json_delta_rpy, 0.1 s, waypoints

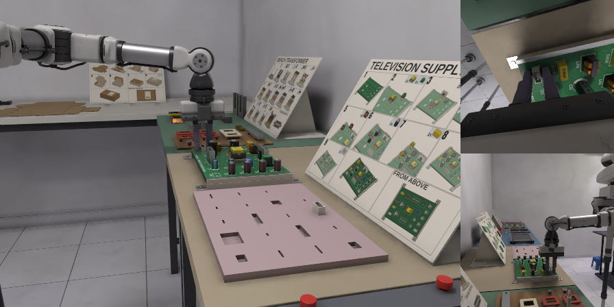R 597 387 37, 0 0 -100, 98 21 0, 20. Base. Camera 659 -623 279, 1 97 -25, 100 -1 0

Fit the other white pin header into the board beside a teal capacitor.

{"arm": {"position": {"x": 1.7, "y": -2.9, "z": 24.1}, "rotation": {"roll": 0.4, "pitch": 0.2, "yaw": 0.0}}, "base": {"forward": 0.5, "left": 0.4, "turn_left": 0.0}}
